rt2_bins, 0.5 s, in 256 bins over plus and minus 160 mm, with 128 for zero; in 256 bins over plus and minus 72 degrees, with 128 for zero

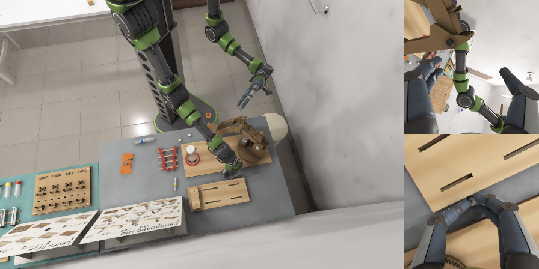R 624 -332 821, 13 -28 -95, -90 -43 1, 9, tips 0 -12 146, 12 13 146, -12 15 147. L 493 -68 1132, 0 -99 -14, 25 -14 96, 106, tips 0 62 146, 12 -61 147, -12 -61 147. Base. Camera 658 -621 2096, -22 29 -93, 81 58 -1

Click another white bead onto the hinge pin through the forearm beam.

0 128 128 128 128 128 128 255 128 132 126 128 125 127 128 126 127 128 128 128 128 128 128 40 128 128 128 128 128 128 128 128 128 128 128 128
